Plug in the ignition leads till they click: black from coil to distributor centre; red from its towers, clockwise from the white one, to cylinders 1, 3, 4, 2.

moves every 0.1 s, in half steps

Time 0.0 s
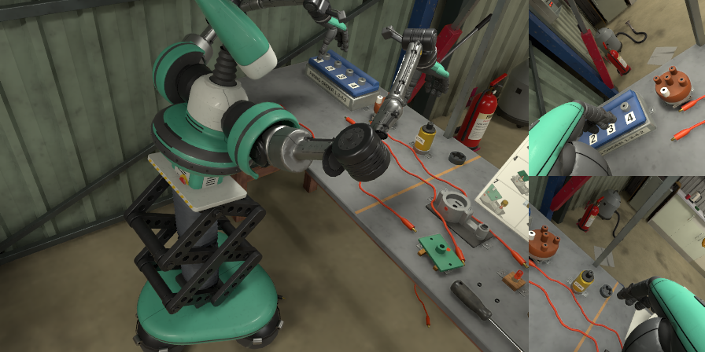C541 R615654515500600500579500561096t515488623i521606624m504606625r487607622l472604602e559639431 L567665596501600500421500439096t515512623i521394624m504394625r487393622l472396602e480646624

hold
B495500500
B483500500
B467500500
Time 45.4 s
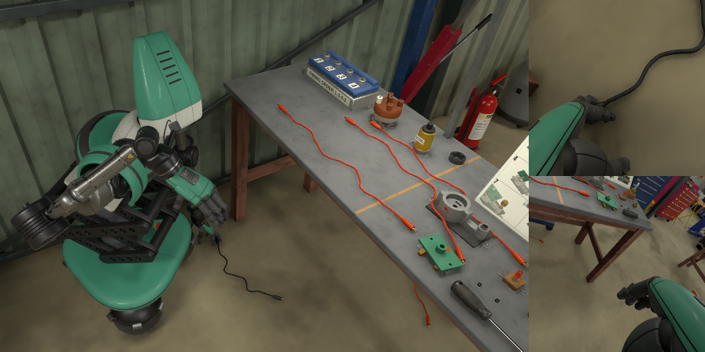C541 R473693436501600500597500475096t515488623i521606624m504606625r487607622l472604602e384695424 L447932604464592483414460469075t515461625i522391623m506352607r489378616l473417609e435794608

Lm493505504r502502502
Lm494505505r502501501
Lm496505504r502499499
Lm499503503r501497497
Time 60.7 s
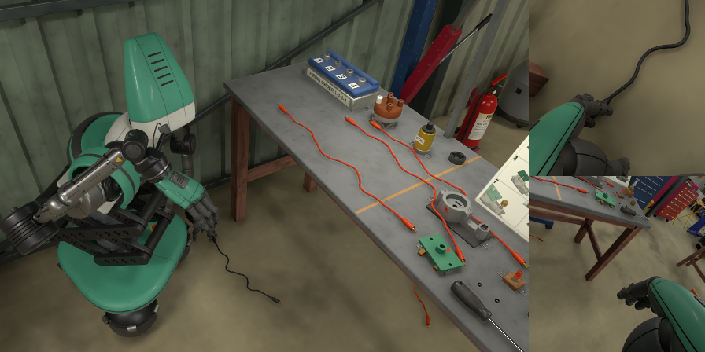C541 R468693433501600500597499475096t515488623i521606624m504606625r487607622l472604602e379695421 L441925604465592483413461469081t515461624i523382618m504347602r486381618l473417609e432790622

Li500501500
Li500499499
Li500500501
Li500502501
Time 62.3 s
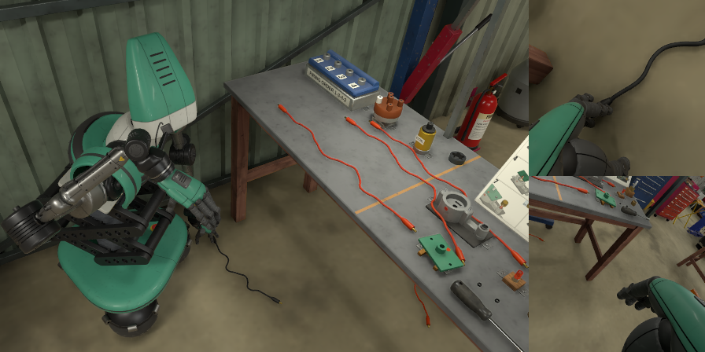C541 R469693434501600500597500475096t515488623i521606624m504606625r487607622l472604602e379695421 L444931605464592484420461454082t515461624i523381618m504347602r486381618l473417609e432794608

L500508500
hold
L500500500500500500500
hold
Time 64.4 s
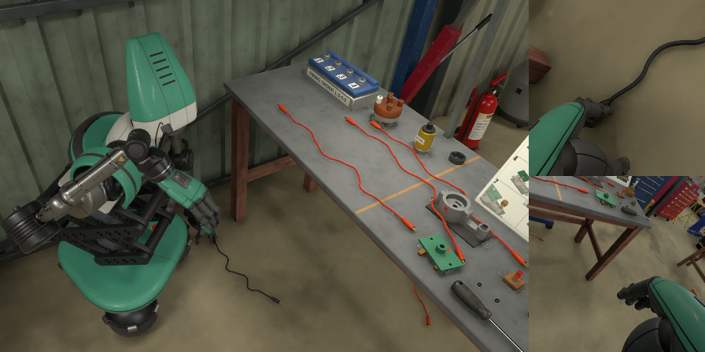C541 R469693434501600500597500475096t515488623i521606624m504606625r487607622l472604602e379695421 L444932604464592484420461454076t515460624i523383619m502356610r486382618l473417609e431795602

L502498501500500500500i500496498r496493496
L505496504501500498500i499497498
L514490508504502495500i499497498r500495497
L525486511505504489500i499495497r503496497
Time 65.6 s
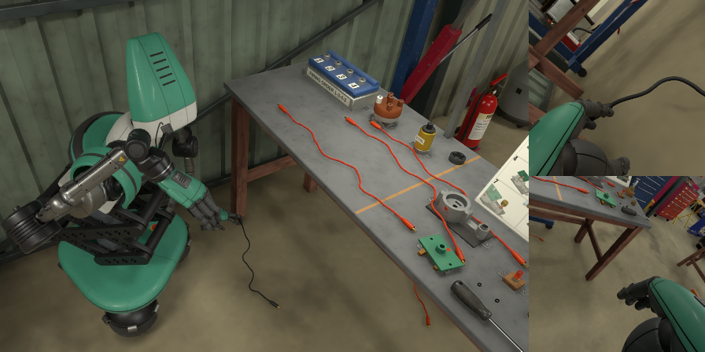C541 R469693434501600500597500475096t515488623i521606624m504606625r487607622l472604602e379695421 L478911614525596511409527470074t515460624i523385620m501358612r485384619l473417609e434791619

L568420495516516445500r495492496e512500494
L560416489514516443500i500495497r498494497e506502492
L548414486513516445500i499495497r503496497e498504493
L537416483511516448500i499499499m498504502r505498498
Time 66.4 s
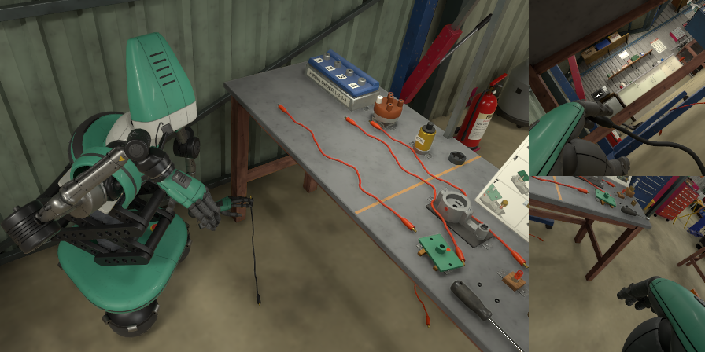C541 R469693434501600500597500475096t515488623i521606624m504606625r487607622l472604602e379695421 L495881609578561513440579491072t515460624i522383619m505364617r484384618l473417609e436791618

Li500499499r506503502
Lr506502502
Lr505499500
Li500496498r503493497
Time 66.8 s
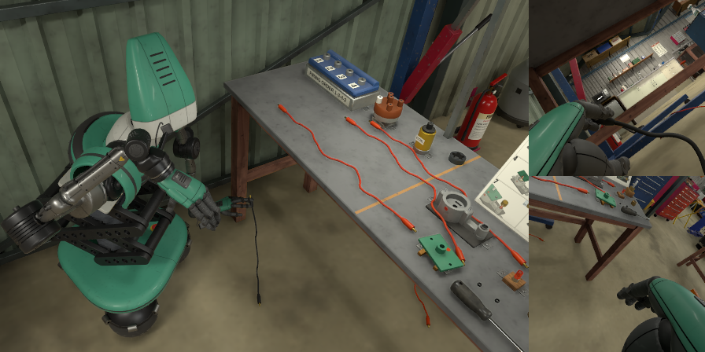C541 R469693434501600500597500475096t515488623i521606624m504606625r487607622l472604602e379695421 L495880609579560513441580492071t515461624i522385620m504364617r489389621l473417609e436791618

Li500496498r501491496
Lr499491496
Lm497504502r498492496
Lr498492496
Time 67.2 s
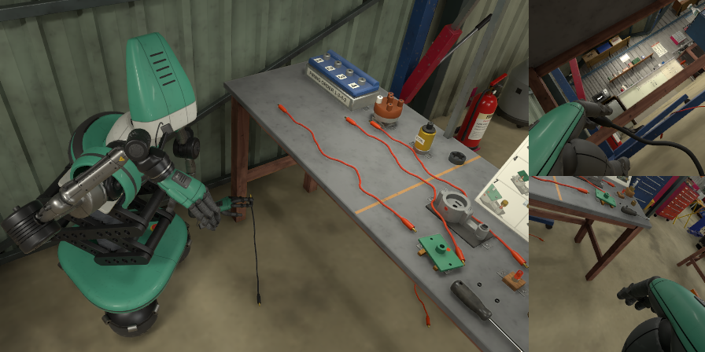C541 R469693434501600500597500475096t515488623i521606624m504606625r487607622l472604602e379695421 L495880609579560513440580491073t515461624i522381618m504363616r485384619l473417609e436791617

Lr500493496
Lr503493496
Lr505494496
Lr505495497
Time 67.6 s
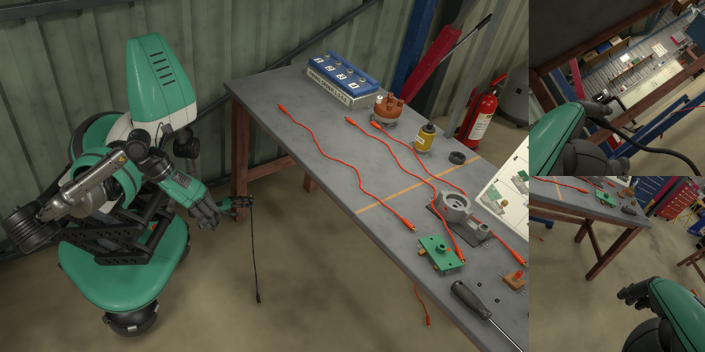C541 R469693434501600500597500475096t515488623i521606624m504606625r487607622l472604602e379695421 L495881609579560513440580491073t515460624i522381618m505364616r483380616l473417609e436791617

Lr506497499
Lr506499500
Lr506501501
Lr506502501
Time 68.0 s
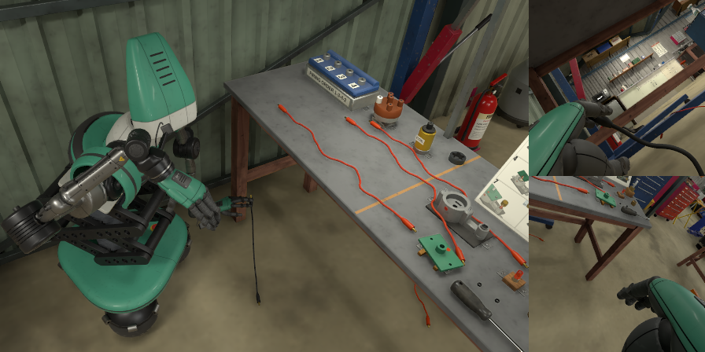C541 R469693434501600500597500475096t515488623i521606624m504606625r487607622l472604602e379695421 L495881609579560513440580491073t515460624i522381618m506364616r485383618l473417609e436791617

hold
hold
Lr505496497
hold
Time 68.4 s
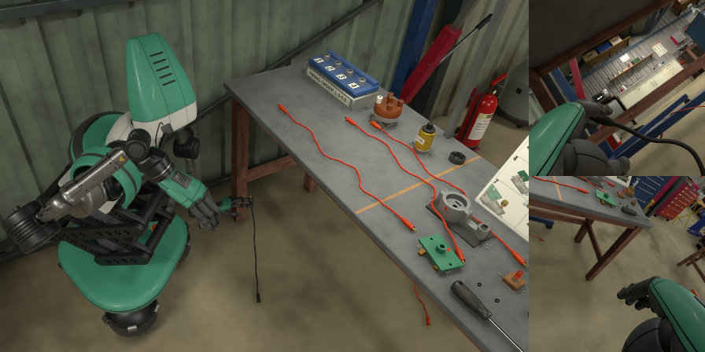C541 R469693434501600500597500475096t515488623i521606624m504606625r487607622l472604602e379695421 L495881609579560513440580491073t515460624i522381618m505364616r487386619l473417609e436791617

Lr504495497
Lr503492496
Lr502492496
Lr501492496
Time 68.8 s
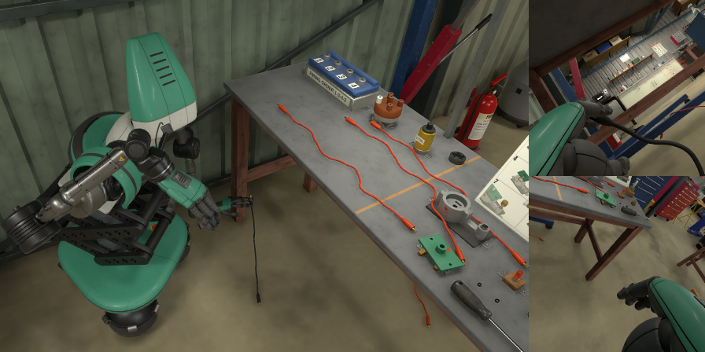C541 R469693434501600500597500475096t515488623i521606624m504606625r487607622l472604602e379695421 L495881609579560513440580491074t515460624i522381618m506363615r486383618l473417609e436791617

Lr502492496
hold
Lr504494497
Lr505495498
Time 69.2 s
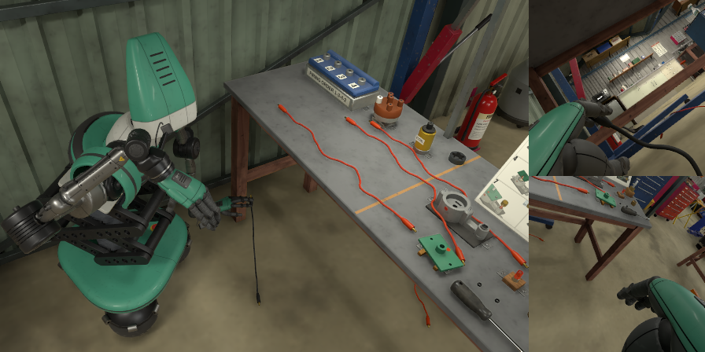C541 R469693434501600500597500475096t515488623i521606624m504606625r487607622l472604602e379695421 L495881609579560513440580491074t515460624i522381618m506363615r485381617l473417609e436791617

Lr506497498
Lr506498499
Lr506499499
hold
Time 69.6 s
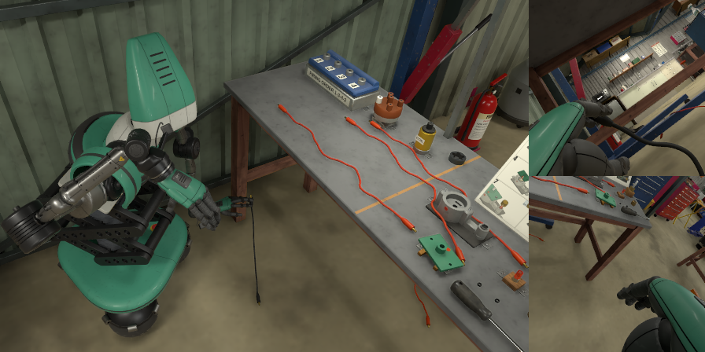C541 R469693434501600500597500475096t515488623i521606624m504606625r487607622l472604602e379695421 L495881609579560513440580491073t515460624i522381618m506363615r486382618l473417609e436791617

hold
Lr504496498
hold
B501494502
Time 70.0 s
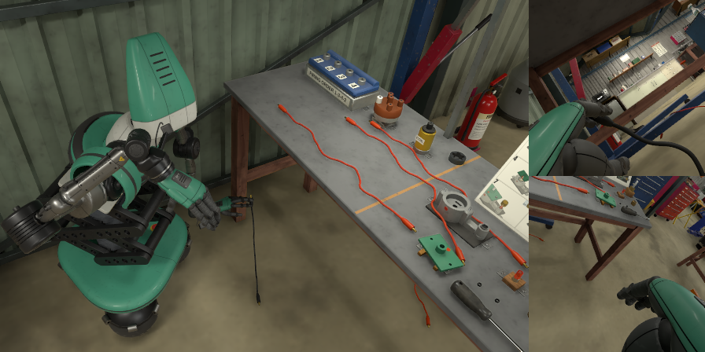C541 R469693434501600500597500475096t515488623i521606624m504606625r487607622l472604602e379695421 L495881609579560513440580491073t515460624i522381618m506363615r486382618l473417609e436791617

B503484507
L498498499 B506471513
Lm495504503 B509459517
B511449521
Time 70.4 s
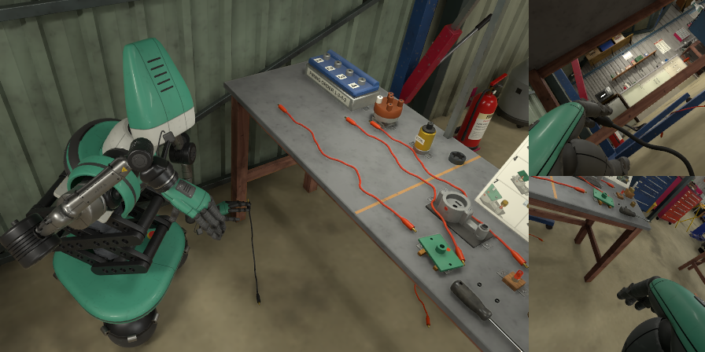C541 R473693424501600500598499479096t515488623i521606624m504606625r487607622l472604602e383695410 L492881600578560516441580489073t515460624i522381618m506363616r486382618l473417609e433791608

B512442524
Lm495504502 B513438526
B513437526
B513438526
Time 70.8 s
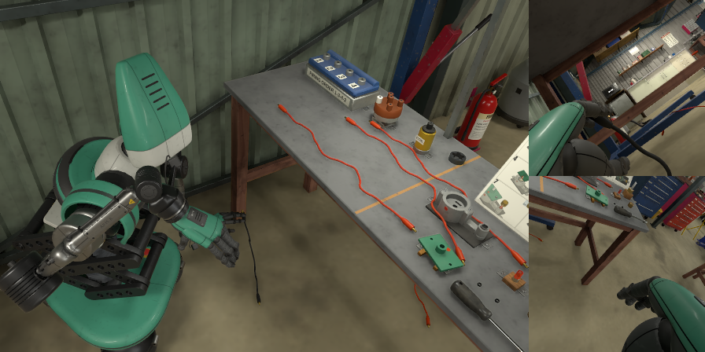C541 R482693405500600500599500486096t515488623i521606624m504606625r487607622l472604602e393695385 L487880582577560522442580485073t515460624i522381618m507364616r485382618l473417609e428791586

Lm495503502 B513442525
Lr505497498 B512448522
B509457518
B506468514
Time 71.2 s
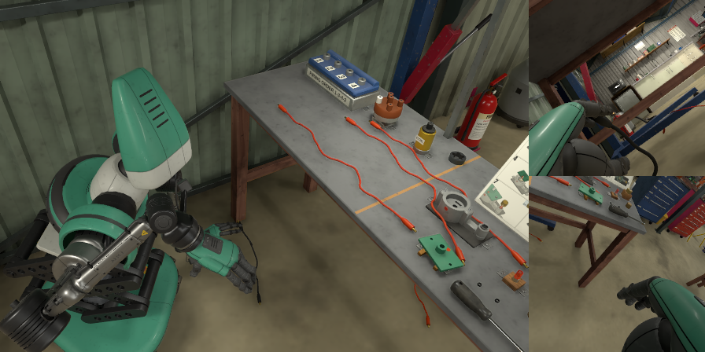C541 R490693390500600501600500492096t515488623i521606624m504606625r487607622l472604602e403695364 L484880567575560527443580481073t515460624i522381618m507363616r486382617l473417609e425791567

B504480509
hold
hold
hold
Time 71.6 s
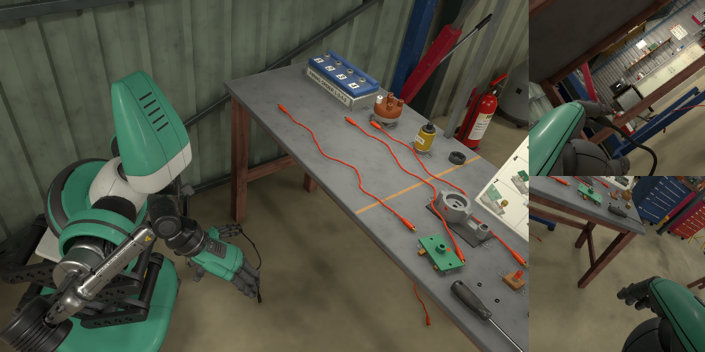C541 R491693389500600500600500493096t515488623i521606624m504606625r487607622l472604602e406695359 L484881565575560528443580480073t515460624i522381618m507363616r486382617l473417609e424791562

hold
hold
hold
hold
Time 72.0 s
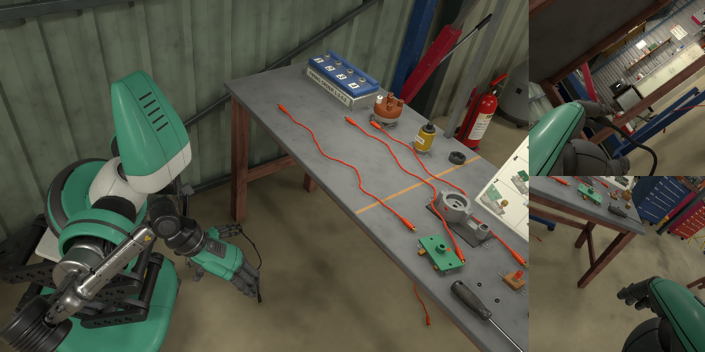C541 R491693388500600500600500493096t515488623i521606624m504606625r487607622l472604602e406695359 L484881565575560528443580480073t515460624i522381618m507363616r486382617l473417609e424791562

hold
hold
L503498500
L515486493502498494500
L529470484503498490500
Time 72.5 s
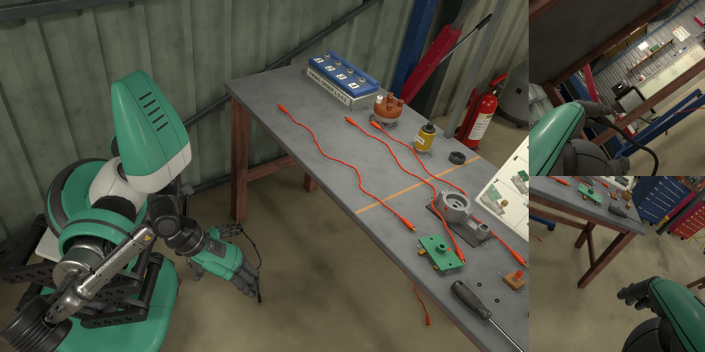C541 R491693388500600500600500493096t515488623i521606624m504606625r487607622l472604602e406695359 L486879564576558529446582481073t515460624i522381618m507363616r486382617l473417609e424791562

L543456472506498485500
L553444465507498480500
L560430455509498477500
L563416452512500474500
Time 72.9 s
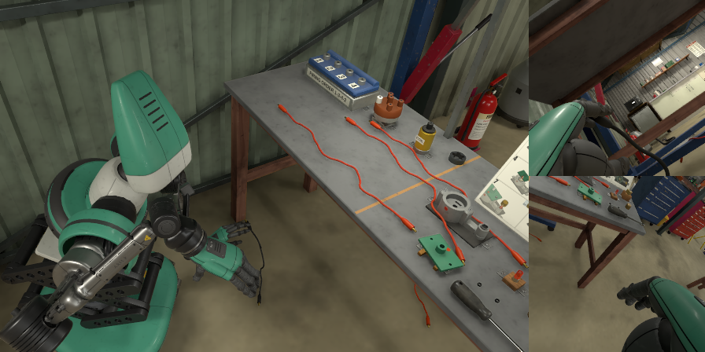C541 R491693388500600500600500493096t515488623i521606624m504606625r487607622l472604602e406695359 L497865556583544533458590485073t515460624i522381618m507364616r486382617l473417609e429790564

L557410445512502474500
L551408441512506474500
L542406436512510474500
L533406432511512475500e507492515
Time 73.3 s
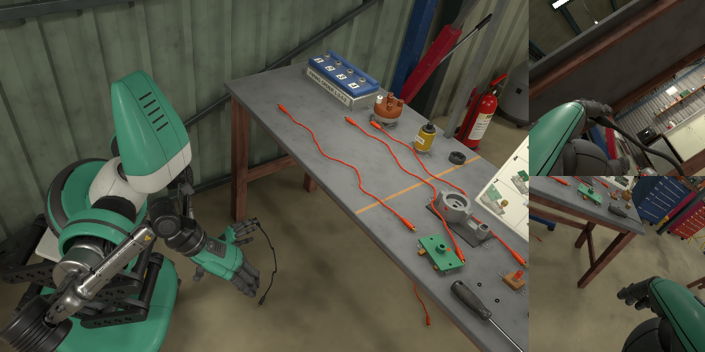C541 R491693388500600500600500493096t515488623i521606624m504606625r487607622l472604602e406695359 L508844543591526532475597495073t515460624i522381618m507363616r486382617l473417609e435787567

L521410424510516480500e494494515
L513412418509518482500r504497498e492496514
L507416413509520484500
L502420410507522488500m495502501
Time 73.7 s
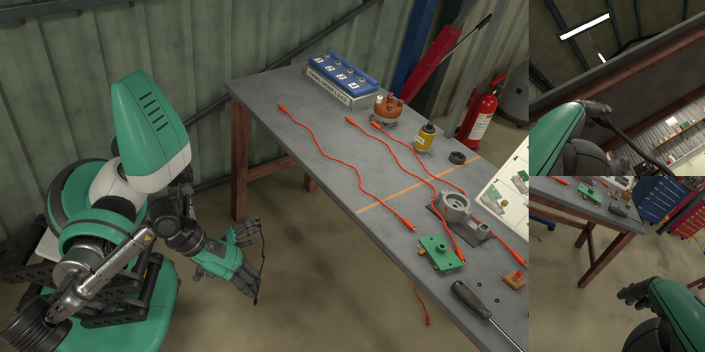C541 R491693388500600500600500493096t515488623i521606624m504606625r487607622l472604602e406695359 L511826525597513522486599504073t515460624i522381618m507364616r486382617l473417609e434786570

L504420406503522492500r504496498
L509420407502522497500
L522418412502518501500
L536416417502514504500r504498499
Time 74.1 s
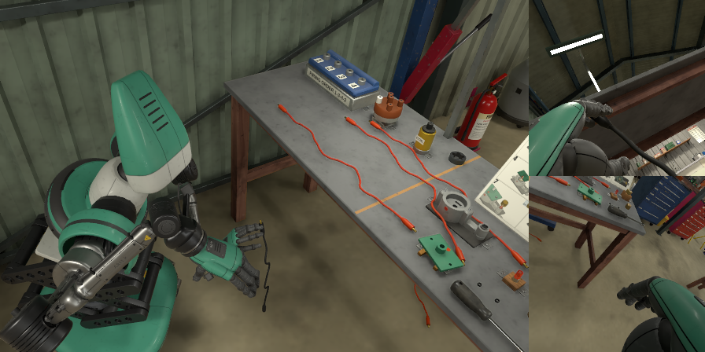C541 R491693388500600500600500493096t515488623i521606624m504606625r487607622l472604602e406695359 L514808505599512509488599507073t515460624i522381618m507364616r486382617l473417609e439783572

L550412425499510504500
L559410434498506506500e542490486
L563408442497504508500e545488483
L565404446497504508500e543488479
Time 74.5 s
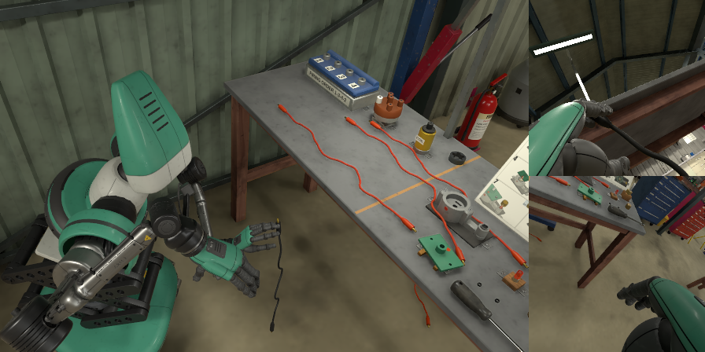C541 R491693388500600500600500493096t515488623i521606624m504606625r487607622l472604602e406695359 L526789492599516505483598506073t515460624i522381618m507364616r486382618l473417609e447781569

L564402450495504506500e542490476
L560398452494504505500e543488472
L553396455494504505500e543488469
L546390457495504504500e544484468
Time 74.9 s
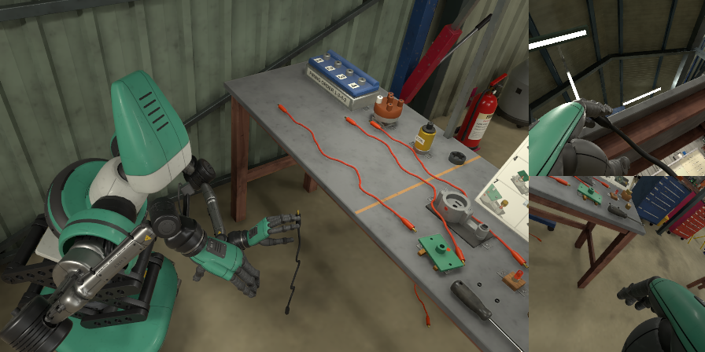C541 R491693388500600500600500493096t515488623i521606624m504606625r487607622l472604602e406695359 L538767481598520502480598503073t515460624i522381618m507364616r486382618l473417609e456779563

L539388457495506504500e543482465
L535386456495506504500e544480463
L525384456495508504500e544478460
L516384457493508502500e542474459
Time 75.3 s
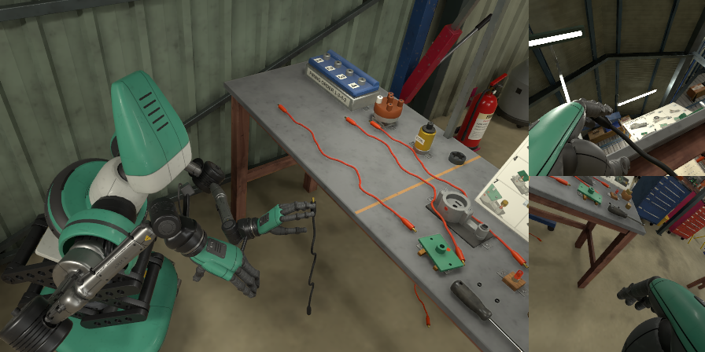C541 R491693388500600500600500493096t515488623i521606624m504606625r487607622l472604602e406695359 L545743472597523497477597501073t515460624i522381618m507364616r486382618l473417609e465775555

L508382459494510501500e542470459
L499382457496512502500e541466458
L492382457497512500500e539464457
L484382458496512499500e543450462
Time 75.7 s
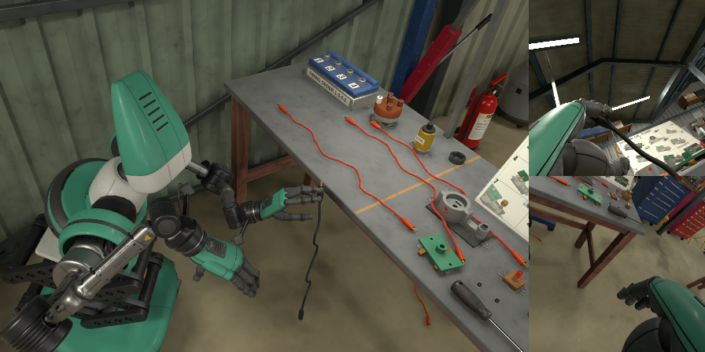C541 R491693388500600500600500493096t515488623i521606624m504606625r487607622l472604602e406695359 L544718462596524488476597500073t515460624i522381618m507364616r486382618l473417609e474768546

L475384459496514499500m495503502e543446465
L467386461498516499500e537446463
L457390461501516498500e531450461
L450390460500516497500m495502501e526448457
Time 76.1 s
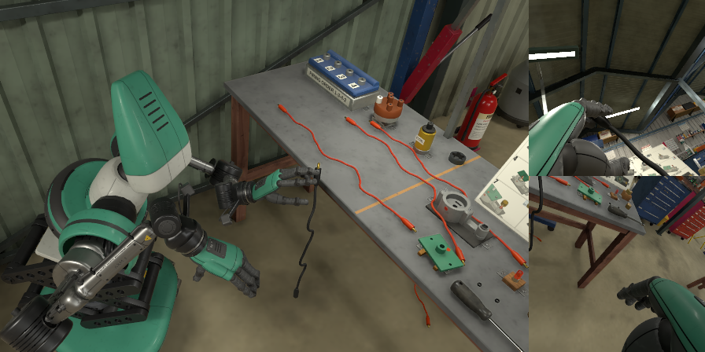C541 R491693388500600500600500493096t515488623i521606624m504606625r487607622l472604602e406695359 L536694453595523477477597502073t515460624i522381618m507364616r486382618l473417609e482756538

L444394461500516497500e524448458
L440400463502518497500e525432469
L440414471502516497500e525426483
L442426475501516496500e520424493
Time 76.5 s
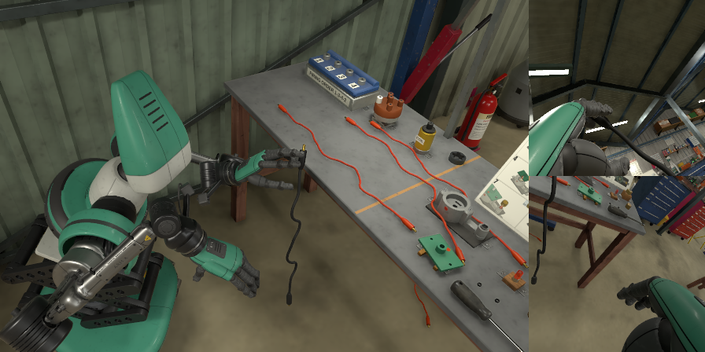C541 R491693388500600500600500493096t515488623i521606624m504606625r487607622l472604602e406695359 L524675446592522467479598506073t515460624i522381618m507364616r486382618l473417609e487742531

L448440479502514497500e516430499
L456452482502510497500e509448494
L474472491501506498500
L491490496
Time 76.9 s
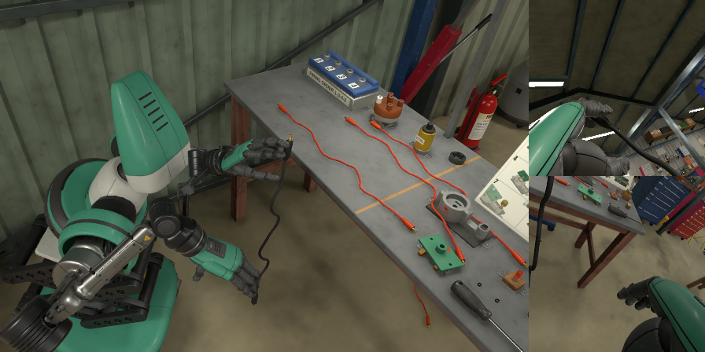C541 R491693388500600500600500493096t515488623i521606624m504606625r487607622l472604602e406695359 L516666443590521461481598509073t515460624i522381618m507364616r486382618l473417609e489732530

hold
hold
hold
Lm495503502
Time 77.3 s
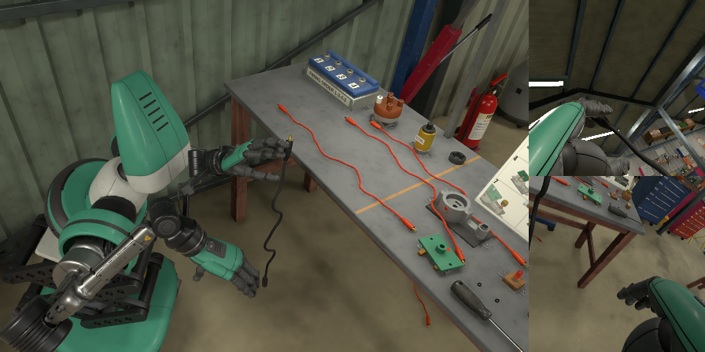C541 R491693388500600500600500493096t515488623i521606624m504606625r487607622l472604602e406695359 L516666442590521461481598508073t515460624i522381618m507364616r486382618l473417609e489732529

hold
hold
Lm495502501
R497494500 L497494500
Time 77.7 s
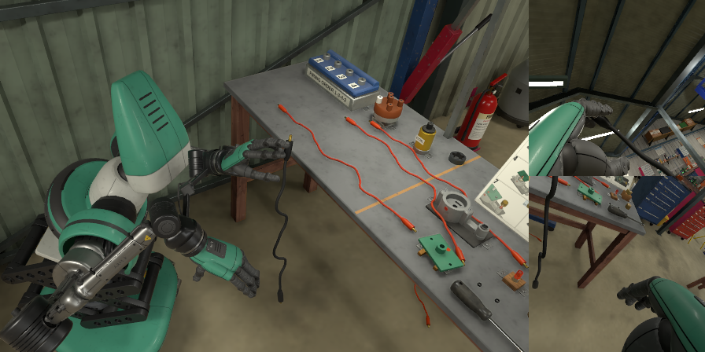C541 R491693388500600500600500493096t515488623i521606624m504606625r487607622l472604602e406695359 L516666442590521461481598508073t515460624i522381618m507364616r486382618l473417609e489732529

R494484501e492482501 L494482501e489510482
R494470501500500497500e486464502 L492468501500500497500e477510473
R493456500e480448503 L490456500e469496477
R494452501e479438505 L493452502e467484481
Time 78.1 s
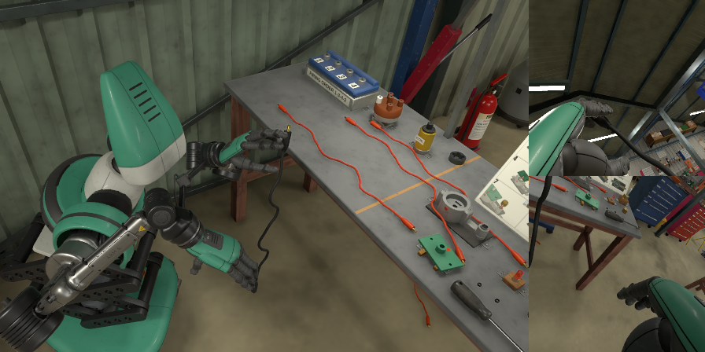C541 R490685388502600500600498493096t515488623i521606624m504606625r487607622l472604602e403688360 L515659442590520461482598508073t515460624i522381618m507364616r486382618l473417609e485732525

R497446500e480430507 L497444500m495503502e465478477
R499448502e481432506 L500448500e466472482
R499452502e481434506 L498452499e467468491
R500456500e480436503 L499456502e470468497
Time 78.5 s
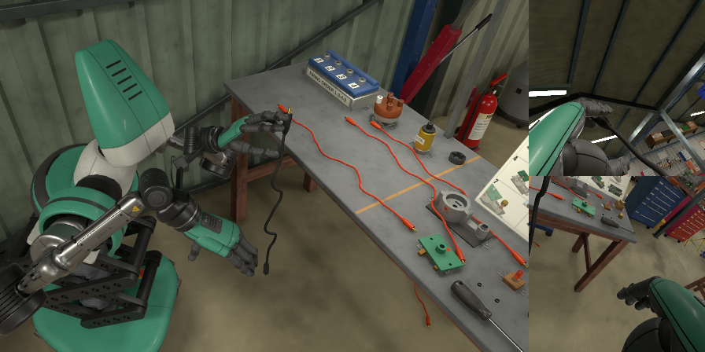C541 R490674388502600500600498493096t515488623i521606624m504606625r487607622l472604602e399673361 L514647443590520461482598508073t515460624i522381618m507364616r486382618l473417609e478725521

R500458500e482438504 L499458502m495502501e470466497
R500458500e482438504 L500458500e471466496
R500460500e483442503 L500460500e472466497
R500460500e485442504 L500460500e472466497
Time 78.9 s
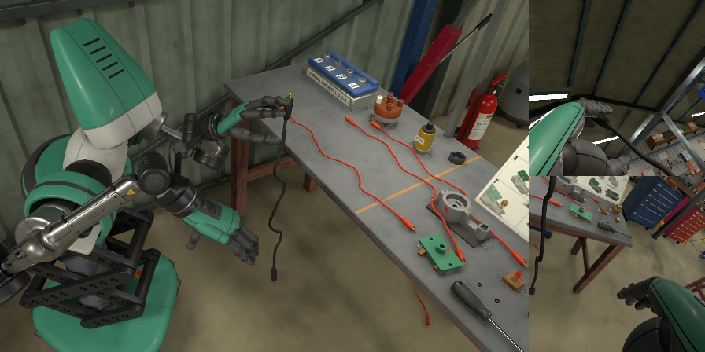C541 R490665388502600500600498493096t515488623i521606624m504606625r487607622l472604602e395659362 L514638443590520461482598508073t515460624i522381618m507364616r486382618l473417609e472718521

R500462500e485442504 L500462500e472466497
R500460500e486442505 L500460500e472464497
R500460500e488442503 L502460501m495503502e472464497
R502460501e489442505 L502460501r504497498e472464494
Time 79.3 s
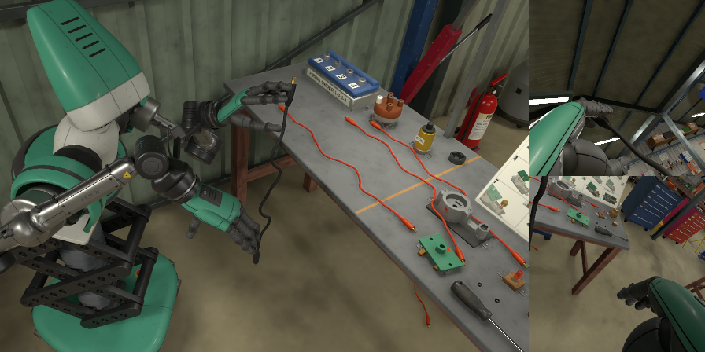C541 R490657388502600500600498493096t515488623i521606624m504606625r487607622l472604602e393646364 L515630443590520461482598508073t515460624i522381618m507364616r486382618l473417609e466710520

R502458501e489442505 L501460498e473464493
R502462501e491444506 L501462498e473466493
R502462501e491444506 L503462500m495502501e472466491
R500462500e494444505 L504462501e471466489
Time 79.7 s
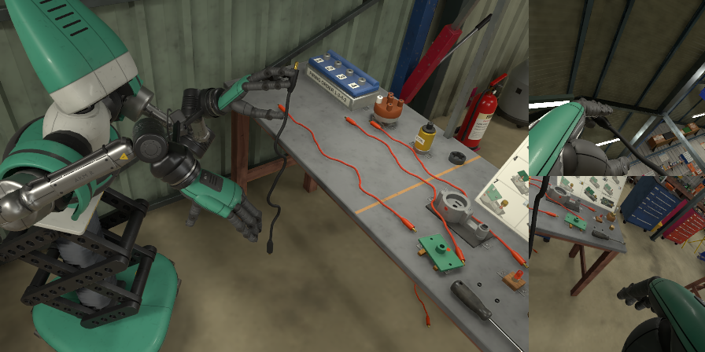C541 R490648388501600500600499493096t515488623i521606624m504606625r487607622l472604602e391634365 L515622443590520461482598508073t515460624i522381618m507364616r486383617l473417609e460703518

R503460500500500500500e494446505 L503462500e471468486
R503468500e498450503 L502468501499500502500e468474486
R503478500502500501500e496458499 L504480501e467480488
R503490500 Lm495503502e473494485
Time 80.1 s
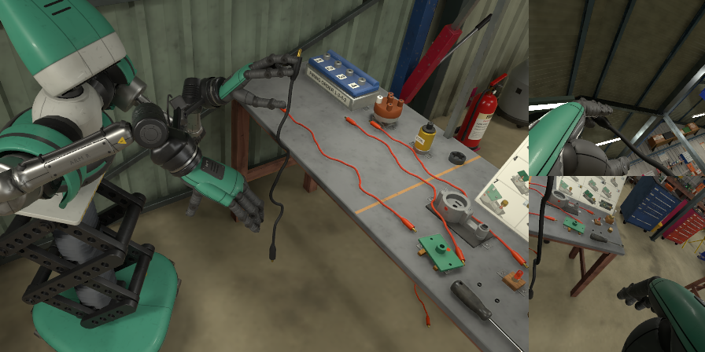C541 R491642388501600501600499493096t515488623i521606624m504606625r487607622l472604602e390623366 L516616443590520461481598508073t515460624i522381618m507364616r486383617l473417609e454697516

R503500500 L503500500
Le496506492
L502494501500500500500
L497494500
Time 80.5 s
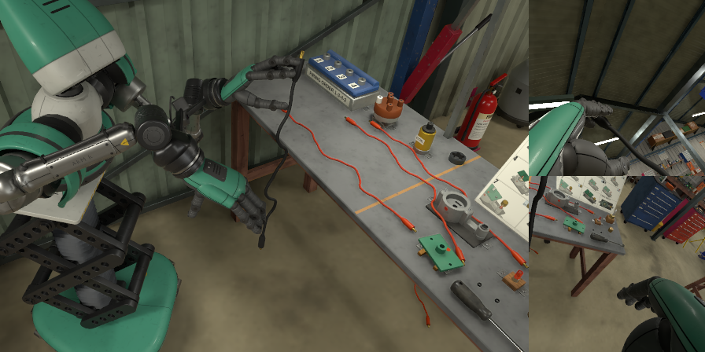C541 R492643388500600501600500493096t515488623i521606624m504606625r487607622l472604602e390622365 L517617443590521461481598508073t515460624i522381618m507364616r486383617l473417609e452697514

hold
hold
hold
hold
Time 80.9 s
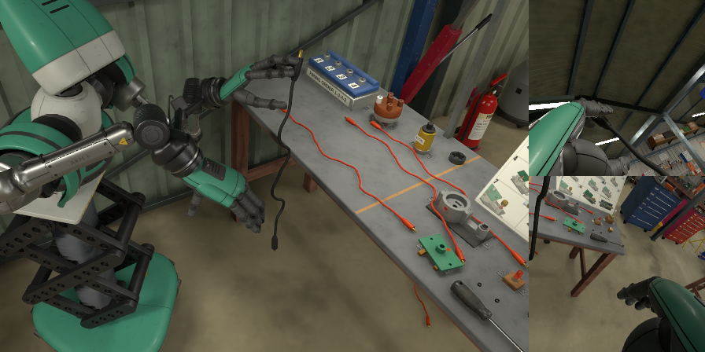C541 R491643388501600501600499493096t515488623i521606624m504606625r487607622l472604602e390622365 L516616442590521461481598508073t515460624i522381618m507364616r486383617l473417609e452697514

hold
hold
hold
hold
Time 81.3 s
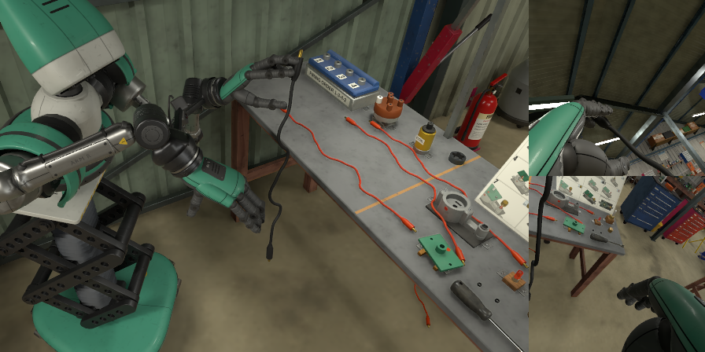C541 R491643388501600501600499493096t515488623i521606624m504606625r487607622l472604602e390622365 L516616442590521461481598508073t515460624i522381618m507364616r486383617l473417609e452697514

hold
hold
hold
hold
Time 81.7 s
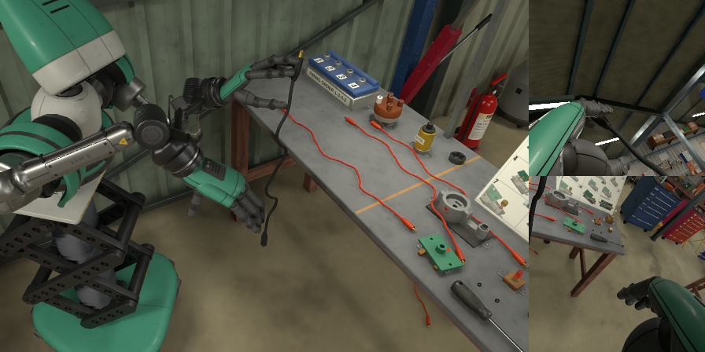C541 R491643388501600501600499493096t515488623i521606624m504606625r487607622l472604602e390622366 L516616442590521461481598508073t515460624i522381618m507364616r486383617l473417609e452697514

hold
Lm495502501r503496498
hold
hold
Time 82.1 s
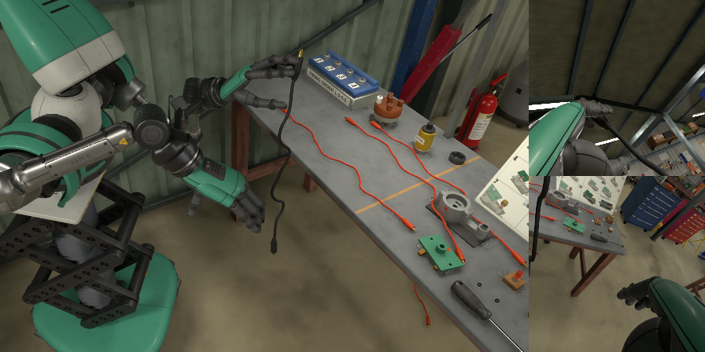C541 R491643388501600501600499493096t515488623i521606624m504606625r487607622l472604602e390622366 L516616442590521461481598508073t515460624i522381618m507364616r486382617l473417609e452697514

Lr504497499
Lm495503502
hold
hold
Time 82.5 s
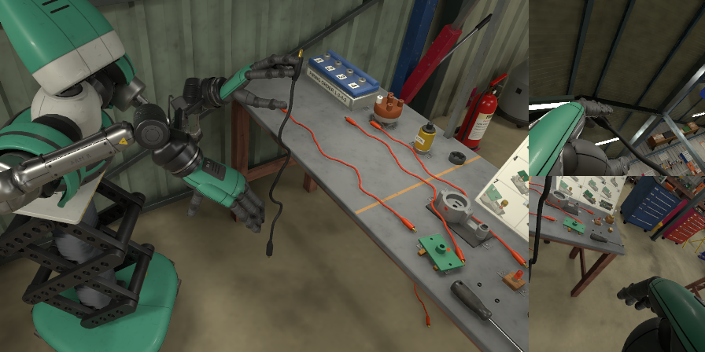C541 R491643388501600501600499493096t515488623i521606624m504606625r487607622l472604602e390622366 L516616442590521461481598508073t515460624i522381618m507364616r486382618l473417609e452697514

hold
hold
Lm495502501
hold
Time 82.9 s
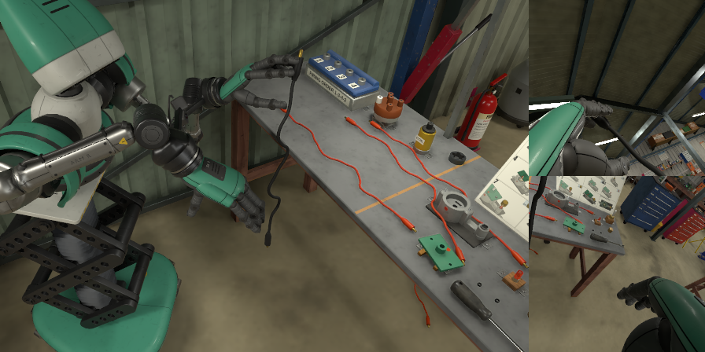C541 R491643388501600501600499493096t515488623i521606624m504606625r487607622l472604602e390622365 L516616442590521461481598508073t515460624i522381618m507364616r486382618l473417609e452697514

hold
hold
Lr503497498
hold
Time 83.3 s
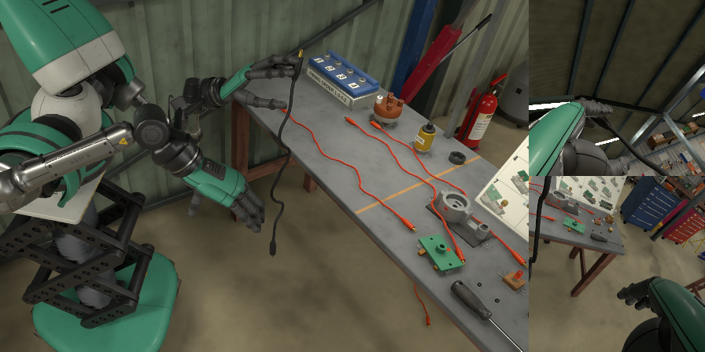C541 R491643388501600501600499493096t515488623i521606624m504606625r487607622l472604602e390622365 L516616442590521461481598508073t515460624i522381618m506364616r486382618l473417609e452697514

Lm495503502
hold
hold
hold
